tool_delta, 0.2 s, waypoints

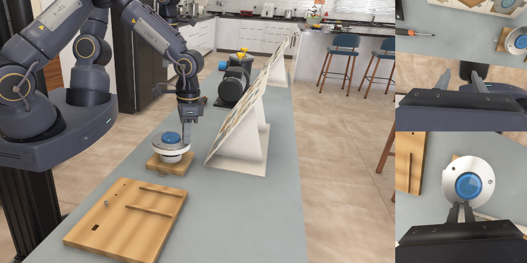R -15 388 762, 0 100 0, -15 0 99, 13. L -98 225 1048, 0 100 0, -21 0 -98, 50. Base. Camera 486, 2 43 90, 100 -5 0

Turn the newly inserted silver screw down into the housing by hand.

R500500488500500493509 L500500500 B500500500
